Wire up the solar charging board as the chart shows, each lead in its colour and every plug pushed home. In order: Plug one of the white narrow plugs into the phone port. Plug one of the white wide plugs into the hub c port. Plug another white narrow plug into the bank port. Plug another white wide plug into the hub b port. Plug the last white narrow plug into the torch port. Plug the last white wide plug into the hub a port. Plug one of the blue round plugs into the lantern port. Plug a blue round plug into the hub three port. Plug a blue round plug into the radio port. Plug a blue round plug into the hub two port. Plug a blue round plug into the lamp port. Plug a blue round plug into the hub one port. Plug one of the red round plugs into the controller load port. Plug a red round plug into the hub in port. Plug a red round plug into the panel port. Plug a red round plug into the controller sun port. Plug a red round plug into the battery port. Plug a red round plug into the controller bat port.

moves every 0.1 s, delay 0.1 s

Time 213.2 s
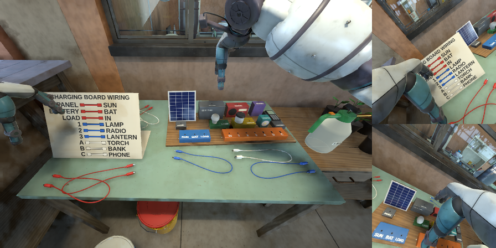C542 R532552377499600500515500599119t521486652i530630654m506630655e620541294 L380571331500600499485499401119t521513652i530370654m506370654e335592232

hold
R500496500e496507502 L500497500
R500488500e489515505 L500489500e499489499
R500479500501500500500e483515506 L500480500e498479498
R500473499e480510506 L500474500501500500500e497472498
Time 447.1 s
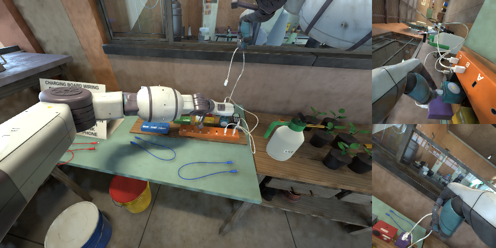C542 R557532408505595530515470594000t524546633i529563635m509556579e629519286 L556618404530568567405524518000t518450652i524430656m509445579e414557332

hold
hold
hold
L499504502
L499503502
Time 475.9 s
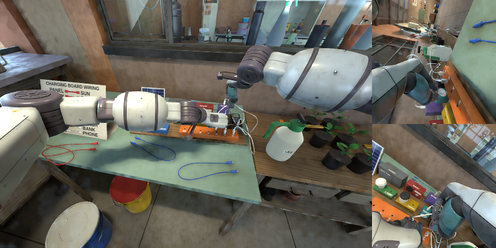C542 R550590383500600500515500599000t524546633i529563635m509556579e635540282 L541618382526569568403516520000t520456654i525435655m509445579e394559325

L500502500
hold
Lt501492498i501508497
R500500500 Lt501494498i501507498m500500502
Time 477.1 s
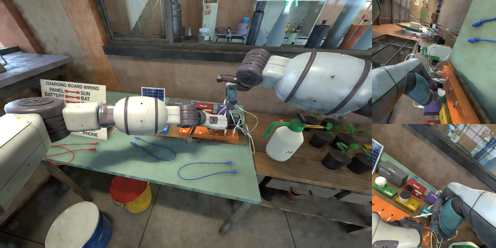C542 R550591383500600500516500599000t524546633i529563635m509556579e635541282 L542621382524569568403518516000t520457654i525435655m509446583e395566324

L503500500501489500500t501491498i501508498
L503500500501490500500t502490498i502509497m500499499
L502499500501491500500m500499498
L501500499501492500500t502489497i502510497m500499497
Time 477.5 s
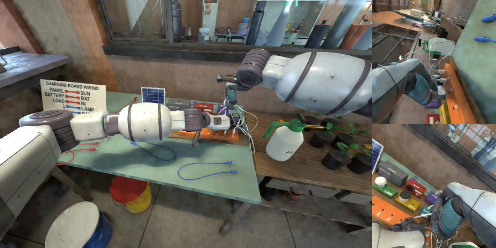C542 R550591383500600500516500599000t524546633i529563635m509556579e635541282 L542620382515569571402518504000t520457654i525435655m509445583e397573323

hold
L501500500501498500500i501511496m500500498
Li501511496
L500500500
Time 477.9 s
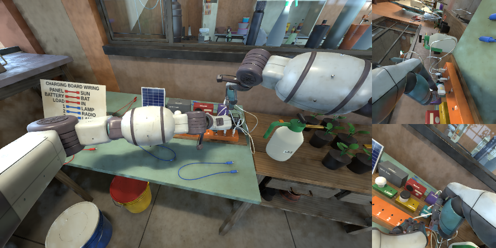C542 R550591383500600500516500599000t524546633i529563635m509556579e635541282 L542620382510568572402518496000t521456654i526436655m509444580e399577322

hold
hold
L500502498501499499500
L500503497
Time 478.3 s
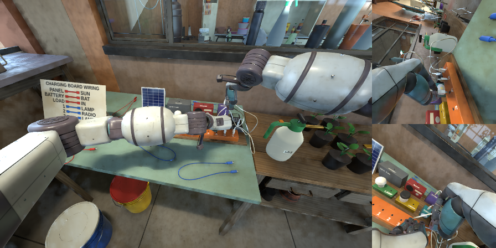C542 R550591383500600500516500599000t524546633i529563635m509556579e635541282 L542620382509568573402518496000t520456654i525435655m509444579e399578322

L499504496501498499500t502488497
L499502498
Li502512496
L500502501
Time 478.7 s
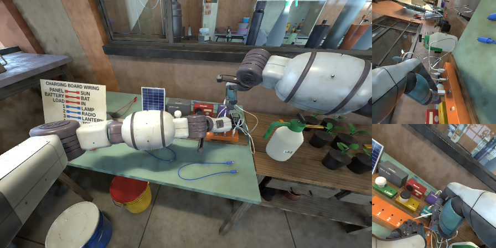C542 R550591383500600500516500599000t524546633i529563635m509556579e635541282 L542622381509567574402519494000t520456654i525435655m509444579e399581321

L501503502
L502503502
L502503502
L501503502
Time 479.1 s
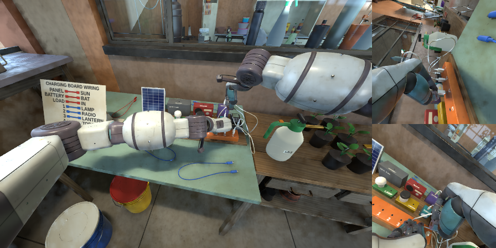C542 R550591383500600500516500599000t524546633i529563635m509556579e635541282 L543623382509567574402519494000t520456654i525435655m509444579e399582321

L500503501500500499500
L500504500
L499505499500500498500
L498505498500500497500
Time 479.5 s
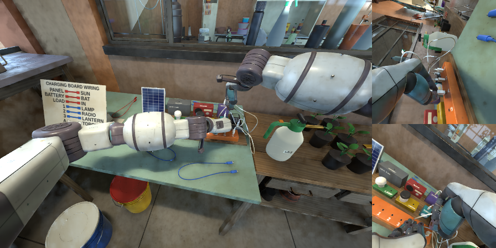C542 R550591383500600500516500599000t524546633i529563635m509556579e635541282 L543624382510567574402521494000t519456654i525435655m509444579e399583320

hold
L498505500
hold
hold
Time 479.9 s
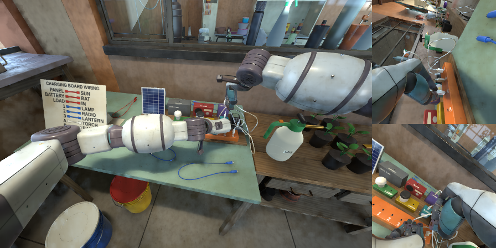C542 R550591383500600500516500599000t524546633i529563635m509556579e635541282 L542624381511566574403523495000t519455654i525435655m509444579e398585319

L499506500500500499500t503487496i502514495
L498507500500500498500t504485495i503516494
L498508500500500498500
L498508501500500498500
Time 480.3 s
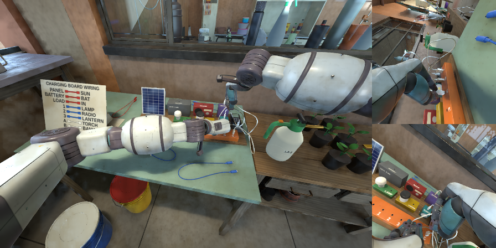C542 R550591383500600500516500599000t524546633i529563635m509556579e635541282 L542624381512565575403524495000t519454653i525434655m509444579e398586318

L499510501
L499510501499499499500
L499510501499499499500
L498510502499500499500
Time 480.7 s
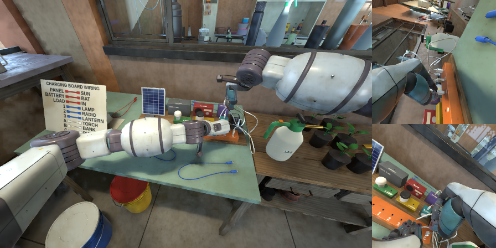C542 R550591384500600500516500599000t524546633i529563635m509556579e635541282 L542626381514565575404527494000t519454653i525434656m509444579e397589317

L498508502499500498500
L497507501499500498500
L499506500499500501500
L500505501500500504500
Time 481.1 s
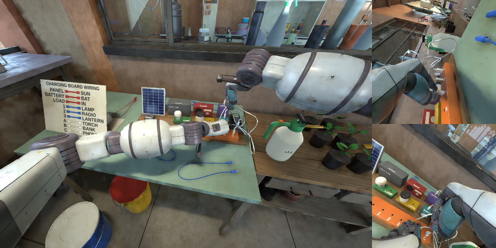C542 R550591383500600500516500599000t524546633i529563635m509556579e635541282 L542626381516565575405529495000t518453653i525433656m509444579e396591316

Le503491506
hold
hold
hold
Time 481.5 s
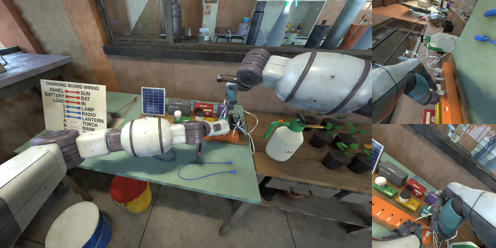C542 R550591383500600500516500599000t524546633i529563635m509556579e635541282 L542626381514565575404526495000t519453653i525433656m509444579e397588317

L499503501
L500501501
hold
hold
L499502500
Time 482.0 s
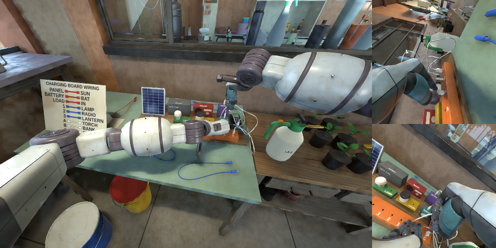C542 R550591383500600500516500599000t524546633i529563635m509556579e635541282 L542625381514565575404526495000t519454653i525434656m509444579e397587317

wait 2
Lt503493498i501510497m500500503
Lt503503499i499496499m500502508
Lt502510500i498489499m500500510
Lt502510500i497483500
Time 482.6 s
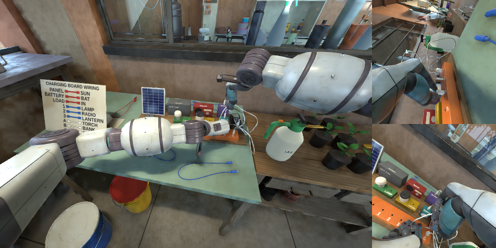C542 R550591383500600500516500599000t524546633i529563635m509556579e635541282 L542625381514565575404526495000t520455652i525432655m509446584e397587317

Lt501510501i498486499m500500507
Lt500504501i499495500m500500503
Lt500501501m500500502
Lt500499500i500502500m500500501
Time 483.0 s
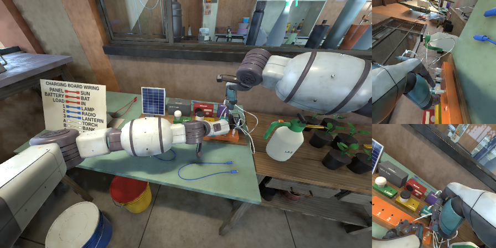C542 R550591383500600500516500599000t524546633i529563635m509556579e635541282 L542626381513565575404526495013t521465654i523419655m509445592e397587317

hold
R501501501 L500499498
R505503503 L499496490
R511505505 L499492480
R516507506 L499489472
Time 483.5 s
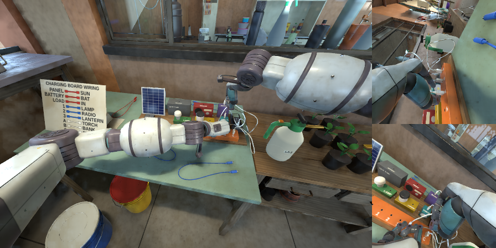C542 R552592384501600500516500599000t524546633i529563635m509556579e635541281 L541625378513565575404526495012t521465653i523419655m509446593e396587317

R519508507 L499487469
R519509508e506502493 L498488470
R518508508e505501494 L498490473
R515507508e504502495 L498492478
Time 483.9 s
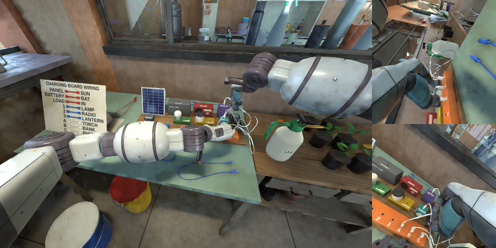C542 R559596387500600500515500599000t524546633i529563635m509556579e637543279 L541620367514565575404526495012t521465653i523419655m509446593e394589315

R513507506e504504495 L499494483
R512506505e503501497 L500496490
R510504504
R506502503
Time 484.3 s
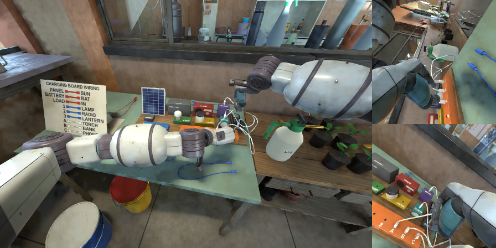C542 R564598389500600500516500599000t524546633i529563635m509556579e639543277 L540618360513565575404526495012t521465653i523419655m509446593e393589314

hold
hold
hold
hold
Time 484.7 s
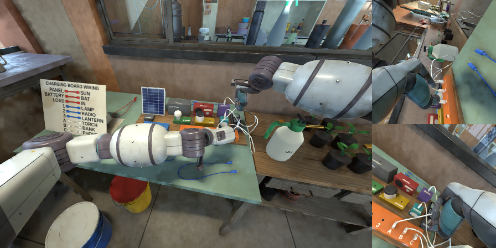C542 R565598390500600500516500599000t524546633i529563635m509556579e639543277 L540617360513565575404526495012t521465653i523419655m509446593e393589315

Rt500504499i500497499 L488495496
Rt499497503i498505503m500499503 L475488491e475486492
Rt498482509i495522509m500500507 L462482486500501501500
Rt496473511i495531510m500497510 L456479484499503503500
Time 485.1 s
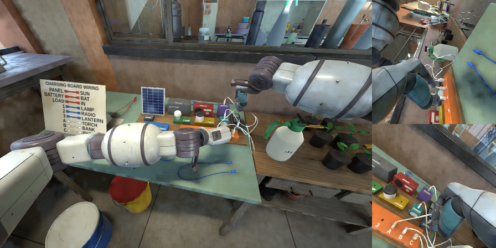C542 R565598390500600500516500599000t523545635i528566636m509555581e639544277 L534614358514565575404526495012t521465653i523419655m509446593e388587313

Ri495529508m500499510 L452478483499504504500
Rt497485504 L452474485499504504500
Ri499507501 L453470488499504503500e454456477
L456464493499504503500
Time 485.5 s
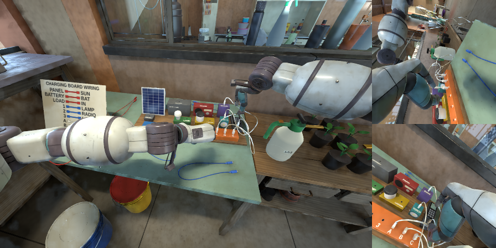C542 R565598390500600500516500599037t519519645i522598647m509554592e639544277 L515605352514566574402521500012t521465653i523419655m509446593e369574306

L460459498499504504500
Rt503500500 L465455503498503504500
L470455506498503504500
L473457507499503503500
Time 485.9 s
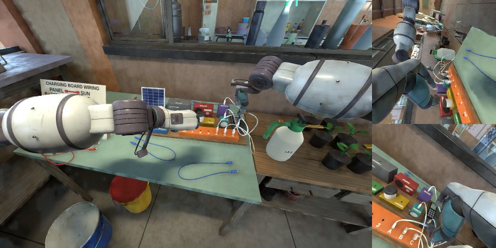C542 R565598390500600500516500599039t520517645i522599647m509554592e639543277 L499588352515567572402517505012t521465653i523419655m509446593e354555297

L476462507499503503500e484466483
R500499500 L479467506499503502500e487472484
R500491500 L483473505499502502500
R500482500 L487479504
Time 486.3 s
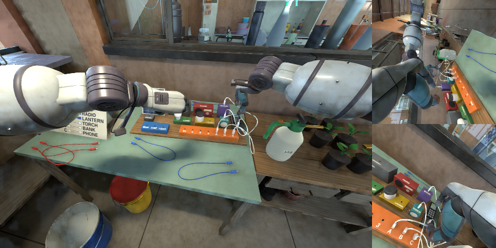C542 R565598390500600500516500599039t522517645i522599647m509554592e639544277 L489574354516568571401513509012t521465653i523419655m509446593e346542290

R500473500 L492488503500501501500
R500468500 L497495501
R500464500
R500463500
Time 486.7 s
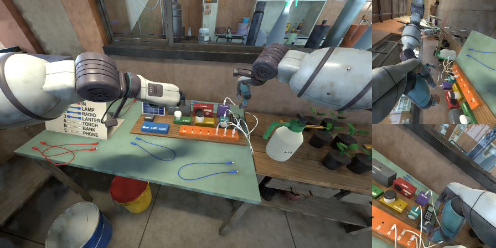C542 R565587390500600500516500599039t522517645i522599647m509554592e639540277 L487569355516569571401512510012t521465653i523419655m509446593e344539287

R500463500e498483502
R500463501e498480501
R500465500
R500468500
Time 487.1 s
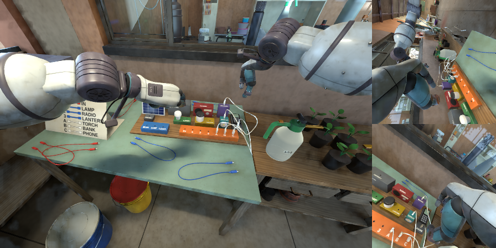C542 R565570390500600500515500599039t522517645i522599647m509554592e638532278 L487570355516569571401512510012t521465653i523419655m509446593e344539287

R500475500
R500476501
R500480500
R500484500
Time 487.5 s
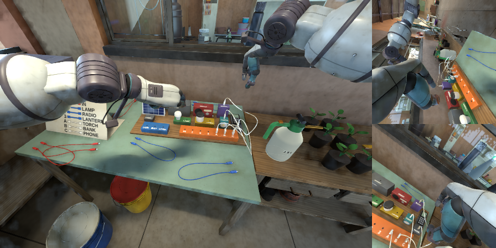C542 R565562390500600500515500599039t522517645i522599647m509554592e637530278 L487570355516569571401512510012t521465653i523419655m509446593e344539287

R500490500
hold
hold
hold
hold
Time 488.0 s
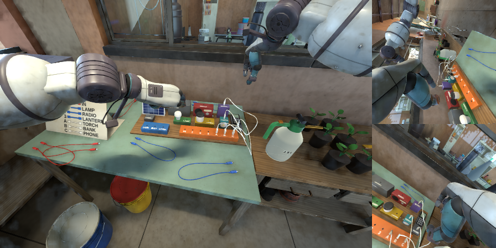C542 R565558390500600500515500599039t522517645i522599647m509554592e637528279 L487570355516569571401512510012t521465653i523419655m509446593e344539287

B501499500
B508495500
B521487499
L502501503 B535480499
B542476498
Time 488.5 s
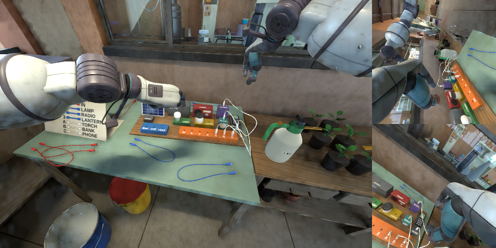C542 R565557390501600501515499599039t522517645i522599647m509554592e638528281 L487569355516568571401513510012t521465653i523419655m509446593e346540289

B539477499
B528483499
hold
hold
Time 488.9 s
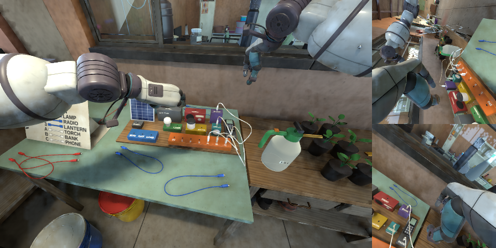C542 R565560390500600499516501599039t522517645i522599647m509554592e635528276 L486571355515569570401512510012t521465653i523419655m509446593e343539285

hold
hold
hold
hold
